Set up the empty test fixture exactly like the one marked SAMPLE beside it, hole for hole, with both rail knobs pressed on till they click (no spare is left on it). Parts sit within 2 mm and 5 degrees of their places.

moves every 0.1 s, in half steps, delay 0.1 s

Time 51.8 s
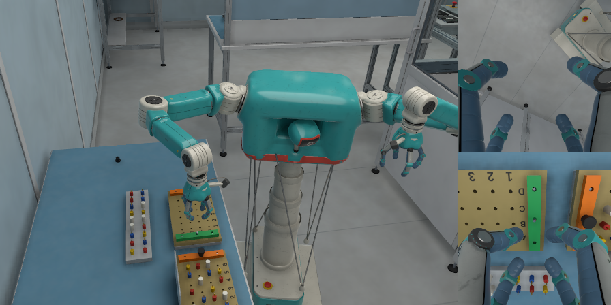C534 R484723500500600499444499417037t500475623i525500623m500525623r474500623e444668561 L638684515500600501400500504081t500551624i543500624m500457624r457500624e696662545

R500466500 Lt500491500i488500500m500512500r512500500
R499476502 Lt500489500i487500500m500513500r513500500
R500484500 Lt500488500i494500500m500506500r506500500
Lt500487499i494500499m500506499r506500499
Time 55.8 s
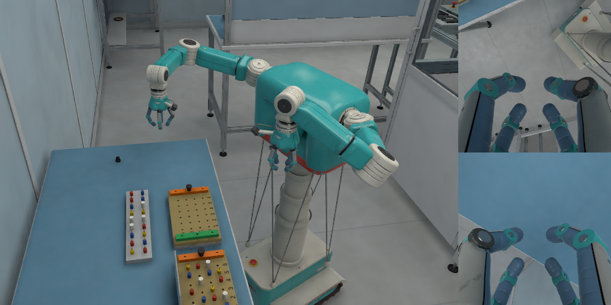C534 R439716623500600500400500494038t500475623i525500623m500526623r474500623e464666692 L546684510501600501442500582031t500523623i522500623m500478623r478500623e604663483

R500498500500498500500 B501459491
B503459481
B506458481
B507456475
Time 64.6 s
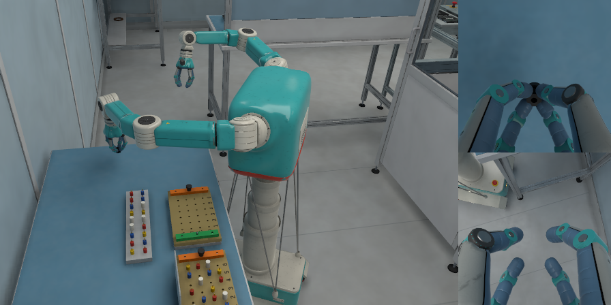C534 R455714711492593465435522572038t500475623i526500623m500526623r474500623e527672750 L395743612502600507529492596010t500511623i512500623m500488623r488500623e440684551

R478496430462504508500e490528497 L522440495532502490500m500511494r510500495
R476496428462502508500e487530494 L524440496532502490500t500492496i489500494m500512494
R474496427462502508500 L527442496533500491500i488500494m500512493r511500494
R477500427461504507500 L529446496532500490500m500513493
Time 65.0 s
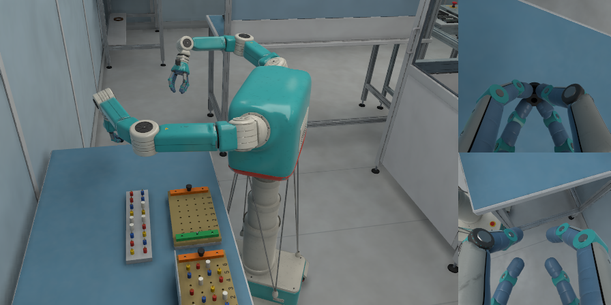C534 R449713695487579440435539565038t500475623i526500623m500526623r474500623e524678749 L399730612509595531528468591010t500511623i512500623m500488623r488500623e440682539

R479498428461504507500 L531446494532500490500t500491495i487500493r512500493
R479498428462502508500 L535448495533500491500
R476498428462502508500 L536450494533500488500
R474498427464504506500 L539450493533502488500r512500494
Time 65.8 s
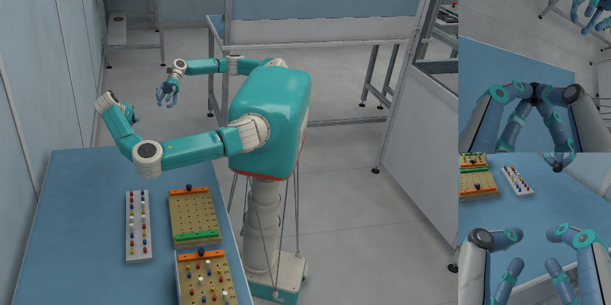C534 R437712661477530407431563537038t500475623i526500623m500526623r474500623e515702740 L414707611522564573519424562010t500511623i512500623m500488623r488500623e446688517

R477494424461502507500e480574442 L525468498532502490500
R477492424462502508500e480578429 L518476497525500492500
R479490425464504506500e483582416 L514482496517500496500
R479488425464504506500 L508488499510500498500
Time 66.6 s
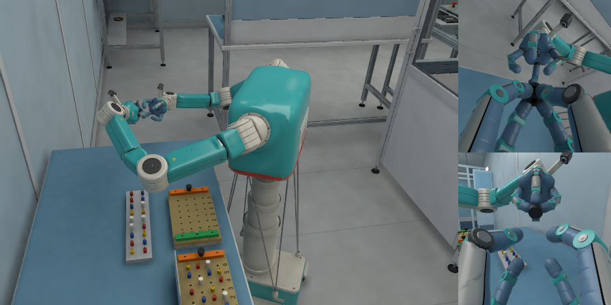C534 R426708631473476407426567504038t500475623i526500623m500526623r474500623e507732706 L420699611526542587512409540010t500511623i512500623m500488623r488500623e450696510

R494488472482502503500 Lm500514493
R499492486490502502500
R501494496
hold
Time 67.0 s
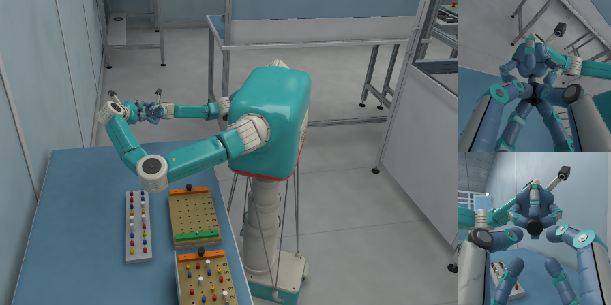C534 R424705624473458413424564493038t500475623i526500623m500526623r474500623e506737694 L420699611526542587512409540010t500511623i512500623m500488623r488500623e450696510

hold
R499488492
R497478485
R495474478
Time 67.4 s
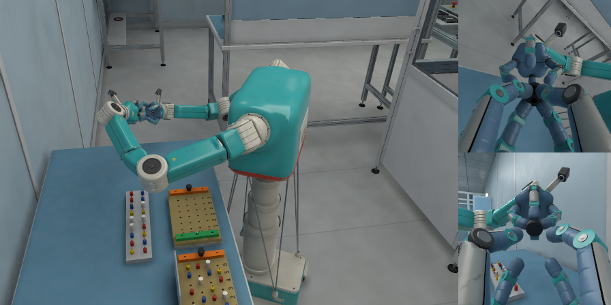C534 R424705624473458414424564493038t500475623i526500623m500526623r474500623e506737694 L420699611526542587512409540010t500511623i512500623m500488623r488500623e450696510

R496476476
R497482479
R497486482
R499488486
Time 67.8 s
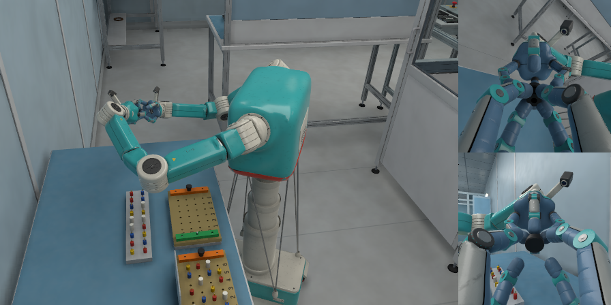C534 R422700619473458414424564493038t500475623i526500623m500526623r474500623e504735691 L420699611526542587512409540010t500511623i512500623m500488623r488500623e450696510

R499492492
R501494496
hold
R501496498t500505500i495500500m500497501r504500500
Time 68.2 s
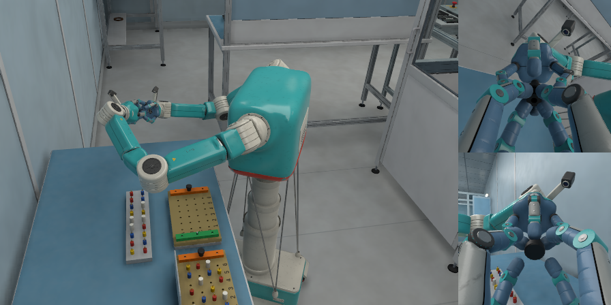C534 R422699617473458414424564493038t500475623i526500623m500526623r474500623e503734690 L420699611526542587512409540010t500511623i512500623m500488623r488500623e450696510

Rt500506500m500496501r505500500
Rt500506500i494500500m500495500r505500500
Rt500506500i494500500m500494500r505500500
Rt500506500i494500500m500494500r505500500
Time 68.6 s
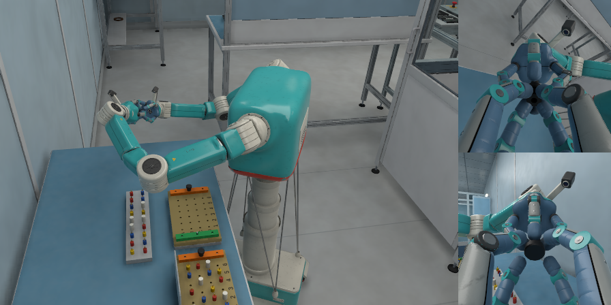C534 R422699616473458414424564493029t500480623i521500623m500522624r478500623e502734690 L420699611526542587512409540010t500511623i512500623m500488623r488500623e450696510

Rt500506500i494500500m500494500r505500500 Li487501493m500514492r512501494
Rt500501500i494500500m500494500r506500500
Rt500500499i499500499m500498499r506500499
Rt500504498i496500498m500496498r502500499
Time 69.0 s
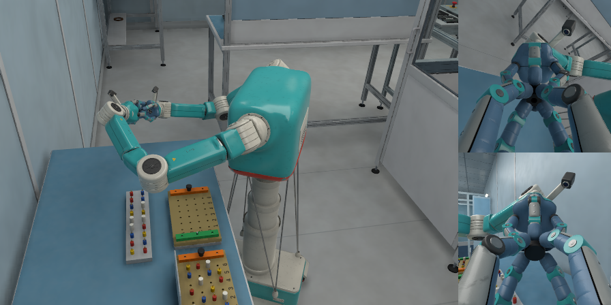C534 R422699616473458414424564493019t500484624i516500624m500517624r483500624e502734690 L420699611526542587512409540010t500511623i512500623m500488623r488500623e450696510

Rt500508497i491500496m500492496r506500497
Rt500510496i487500494m500489495r509500495
Rm500489495r510500495
Ri489500495
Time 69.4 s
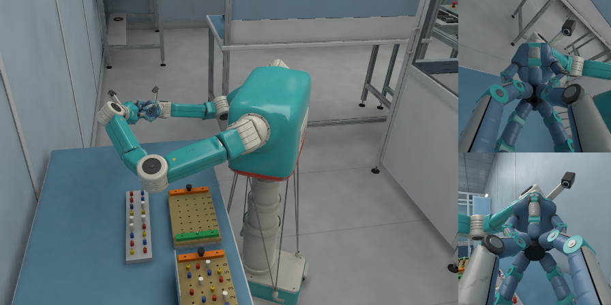C534 R422699616473458414424564493018t500485624i515500624m500516624r484500623e502734690 L420699611526542587512409540010t500511623i512500623m500488623r488500623e450696510

Rm500489495 Lt500494497i490501495m500511494r509501495
Lt500498499i496500498m500504498r503500498
Lt500501500i501500500m500499500r499500500
Lt500502500i502500500m500498500r498500500
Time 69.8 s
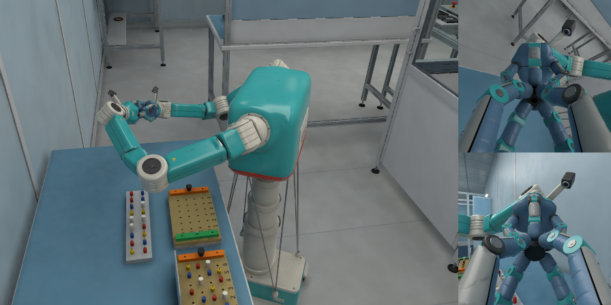C534 R422699616473458414424564493017t500486624i515500624m500516624r484500623e502734690 L420699611526542587512409540010t500511623i512500623m500488623r488500623e450696510

Lt500503500i503500500m500497500r497500500
Lt500504500i504500500m500496500r496500500
Lt500509500i508500500m500492500r492500500
hold
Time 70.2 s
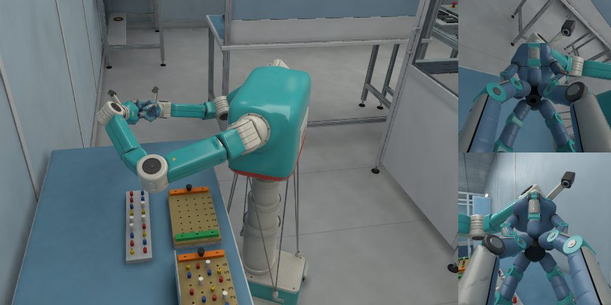C534 R422699616473458414424564493017t500486623i515500624m500516624r484500623e503734690 L420699611526542587512409540016t500514623i515500623m500485623r486500623e450696510

Lr494500500
hold
R502496501 L501496498
R505498507 L501494493
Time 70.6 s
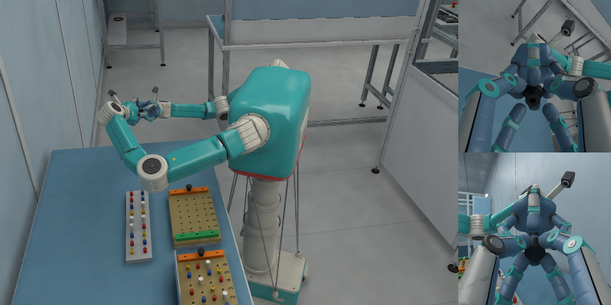C534 R422699616473458414424564493017t500486623i515500624m500516624r484500623e503734690 L420699611526542587512409540031t500522623i522500623m500477623r478500623e450696510

R507502516503500500500 L499490486
R510506526508498499500 L496486476
R512508533515498497500 L494484469499500502500
R514508545525498495500 L496482461492500504500
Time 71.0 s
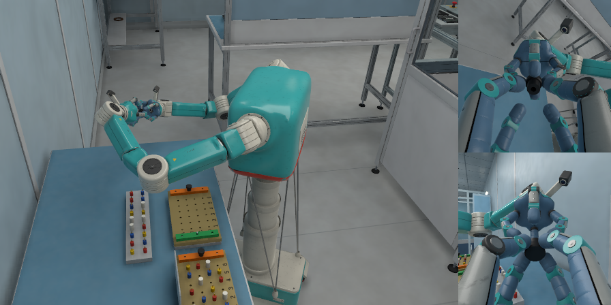C534 R423701620473460412424565494017t500486623i515500624m500516624r484500623e503734693 L419698608526542587512409540032t500522623i522500623m500477624r477500623e450695509

R518506554534498494500 L497480453483500504500
R520506561538498492500 L499478448474500507500
R520506563538498492500e507438596 L500482443467500509500
R520506563538496492500 L504486441464500512500
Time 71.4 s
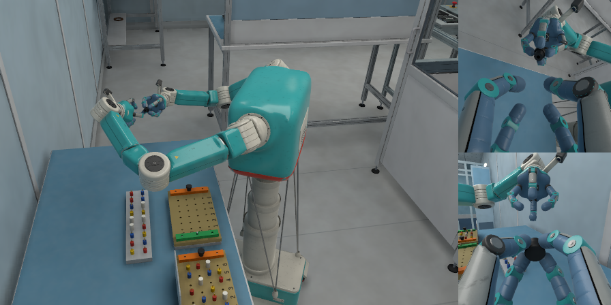C534 R426703631473483405427568509017t500486623i515500624m500516624r484500623e505727711 L418694598524553581515415550032t500522623i522500623m500477624r477500623e452688505

R520504563539496493500i488500494m501488494r510500495 L507490441464500512500
R520504563539498493500 L510492441463500511500
R520502563538498492500 L511496439463500511500
R519502562536496494500t500508497i489500495m501489495r509500496 L514500442463500511500
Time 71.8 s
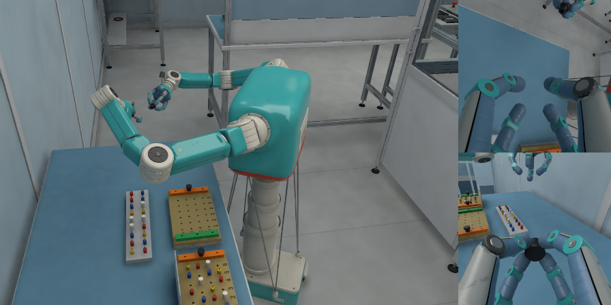C534 R430706644474512404431567527017t500486623i515500623m500516623r484500623e508712728 L419693585519574564521433571032t500522623i522500623m500477624r477500623e454678501

R519500562536496494500 L516504443463500511500
R522500562538496492500 L516506443463500511500
R522500562538498492500 L516508443464500512500
R520500561538498492500e512434526 L515508447464500512500
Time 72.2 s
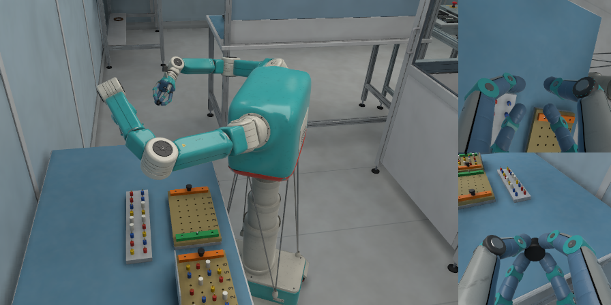C534 R435708658478539411434561543017t500486624i515500623m500516623r484500623e511699737 L421695572513590541526457586032t500522623i522500623m500477624r477500623e458671497

R520500561538496492500 L514510452463500511500
R519500562538496492500 L510508459463500511500
R519500562539498493500 L508506465465500510500
R522500562539498493500 L506504474472500508500
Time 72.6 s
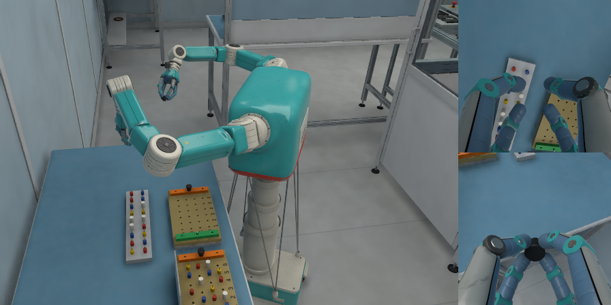C534 R439709672482563425436551558017t500486624i515500623m500516623r484500623e513686742 L423698561504599515529484594032t500522623i522500623m500477624r477500623e460668496

R521500559538498492500 L505502481481500505500e502486501
R520500561538496492500 L503500490e503488500
R520500561538496492500 Le501500498
R520502561538498492500
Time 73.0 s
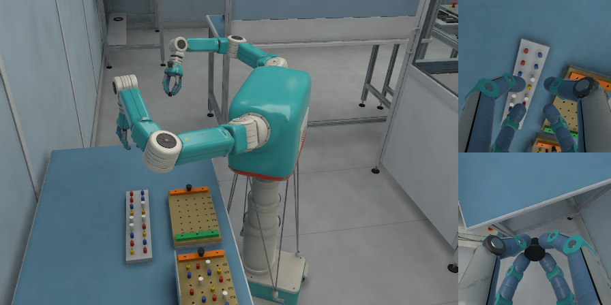C534 R443711684487581443438538568017t500486624i515500623m500516623r484500623e516677744 L424699556500600500529500596032t500522623i522500623m500477624r477500623e460665496

R519502559538498492500
R518502556538498492500
R518502554538498492500
R517500545538496492500
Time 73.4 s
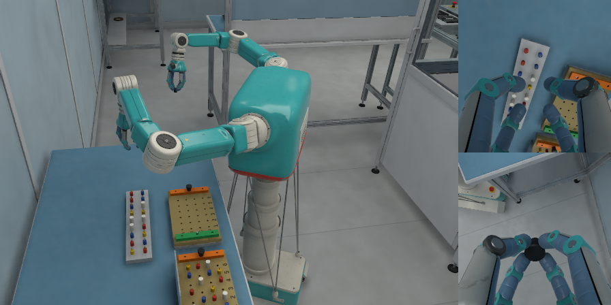C534 R447713699494595471438519576017t500486624i515500623m500516623r484500623e516671744 L424699556500600500529500596032t500522623i522500623m500477624r477500623e460666496

R515500538538496492500
R511500527529498496500
R508500519520500498500
R504498511510500498500
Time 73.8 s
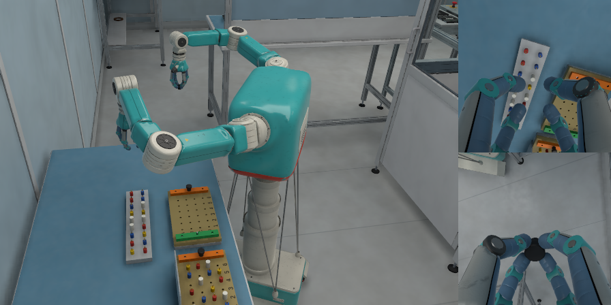C534 R450714708499600494437504578017t500486624i515500623m500516623r484500623e516667742 L424699556500600501529499596032t500522623i522500623m500477624r477500623e460666496

R503496503
hold
hold
L503496500499500502500
